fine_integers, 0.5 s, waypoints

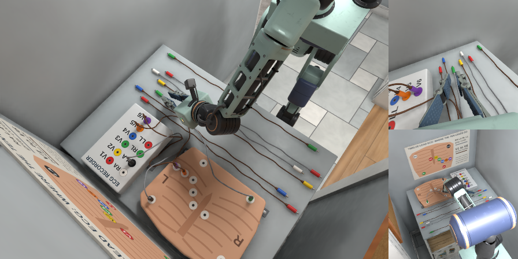R 529 -194 58, -11 -81 -58, -99 14 0, 18. Base. Camera 800 171 828, -28 -28 -92, -61 79 -5
52855,-19410,5830,15127,-17447,7792,1777,0,0,0

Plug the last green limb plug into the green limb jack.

52452,-21282,4994,15313,-17371,7887,1779,15,7,0
